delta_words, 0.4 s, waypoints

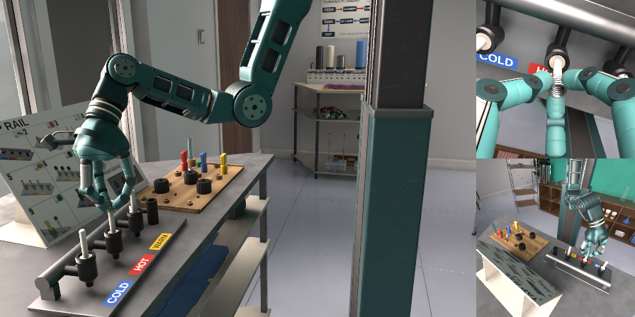R -255 297 725, -1 100 0, 43 0 90, 12, tips 0 -12 152, 13 8 151, -13 8 152. Base. Camera 439, -1 29 96, 100 3 0

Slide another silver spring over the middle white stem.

R down 25 tipaway 0 close 12t500509496i490496495m512493493 B500500500
